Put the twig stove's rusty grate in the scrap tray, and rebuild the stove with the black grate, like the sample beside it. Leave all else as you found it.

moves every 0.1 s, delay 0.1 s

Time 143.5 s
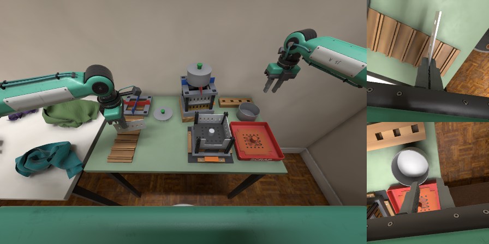C550 R603598381500600500600500499030e641546295 L441607335500600500528500404001e357551296 E500550

L551482495500474499500e538486537
L552482495500474499500
L553482495500474499500
L552482495500473500500
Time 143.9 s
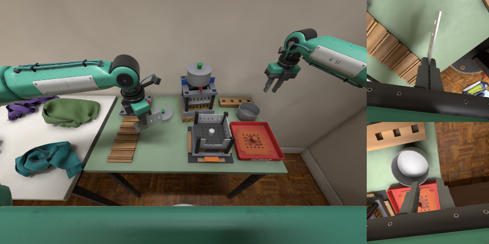C550 R603598381500600500600500499030e641546295 L460601334500600500558500418001e373545312 E500550

L551482495500474500500
L551482495500474499500e548484524
L552482495500473499500e549484521
L550482495500474499500e549484517
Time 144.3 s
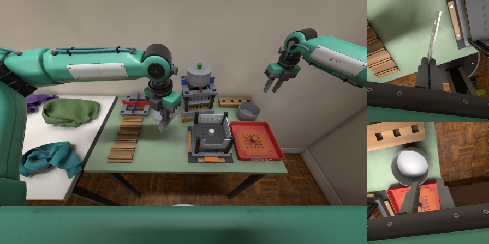C550 R603598381500600500600500499030e641545295 L482593332500600499584500446001e393539324 E500550

L549484495500475499500e549484513
L546486495500476500500e546486510
L537497496501481500500
L526509497501487499500
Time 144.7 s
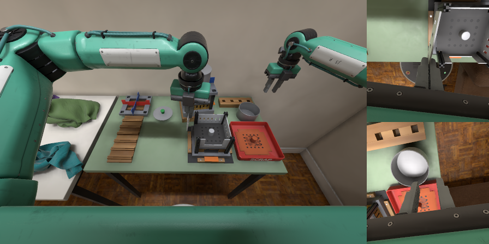C550 R603598381500600500600500499030e641545295 L506586330500600499599500485001e414531330 E500550

L512516499500493499500
L502515499
L498508499
hold
